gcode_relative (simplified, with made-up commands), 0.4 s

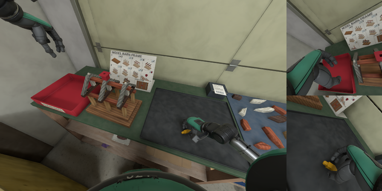R 316 -287 30, 1 0 -100, 98 18 1, 31, tips 15 24 124, 24 70 125, 6 70 125, -10 40 66, -22 39 60. L 537 320 416, 0 0 -100, -100 0 0, 37, tips 15 -21 125, 23 -73 126, 6 -72 125, -10 -40 67, -22 -39 59. Base. Camera 95 -7 575, 69 -6 -72, -9 -100 0

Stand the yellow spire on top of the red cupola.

T1 G91 G1 X0.8 Y-0.2 Z-6.0 A0.0 B0.0 C0.0 S31.5
